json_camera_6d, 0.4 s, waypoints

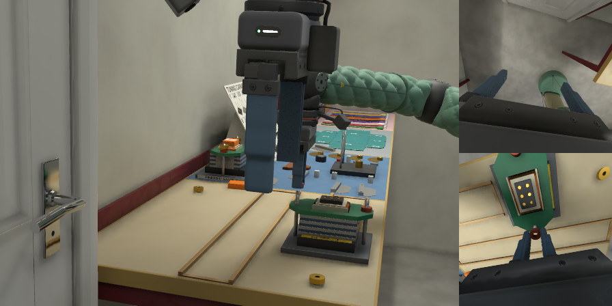R 143 58 1224, -4 98 20, -27 18 -95, 21. L 39 7 499, -4 98 19, 27 -18 95, 110. Base. Camera 422, 4 -98 -19
{"right": {"position": [0.143, 0.058, 1.224], "rotation": [0.961, 0.089, -0.261, -0.273, 0.178, -0.945], "gripper": 0.021}, "left": {"position": [0.039, 0.007, 0.499], "rotation": [-0.961, -0.091, 0.262, 0.275, -0.177, 0.945], "gripper": 0.110}, "base": [0.000, 0.000, 0.000]}

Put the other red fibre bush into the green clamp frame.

{"right": {"position": [0.143, 0.060, 1.226], "rotation": [0.961, 0.089, -0.261, -0.273, 0.178, -0.945], "gripper": 0.000}, "left": {"position": [0.039, 0.007, 0.499], "rotation": [-0.961, -0.091, 0.262, 0.275, -0.176, 0.945], "gripper": 0.110}, "base": [0.000, 0.000, 0.000]}
